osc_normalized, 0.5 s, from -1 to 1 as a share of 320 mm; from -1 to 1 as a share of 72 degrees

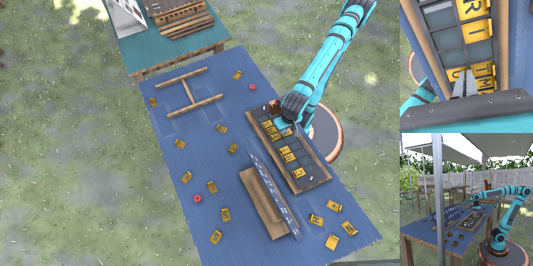R 342 79 894, 0 0 -100, 97 -26 0, 3. Base. Camera 904 352 1918, -22 -44 -87, -80 60 -10

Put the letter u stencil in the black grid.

[0.001, -0.001, 0.000, 0.000, 0.000, 0.000, 0.56, 0.000, 0.000, 0.000]
